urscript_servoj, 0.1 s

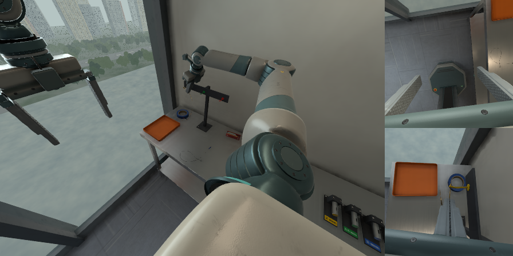R joints 110 83 -106 94 79 -70 -159, 604 -671 338, 43 -14 -89, -16 -98 7, 0. L joints 122 4 -96 89 -58 88 -98, 515 -95 497, 0 0 -100, 0 -100 0, 128. Torso joints 811. Camera 106 -69 741, 44 -58 -69, -79 -61 0
servoj([1.9277, 1.4486, -1.8534, 1.6348, 1.3844, -1.2211, -2.7825]) # right
rq_move(254) # right
servoj([2.1344, 0.0745, -1.6776, 1.5466, -1.0091, 1.5310, -1.7098]) # left
rq_move(0) # left
set_torso([0.811])

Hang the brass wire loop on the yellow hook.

servoj([1.9151, 1.4532, -1.8562, 1.6145, 1.3879, -1.2015, -2.8049]) # right
rq_move(249) # right
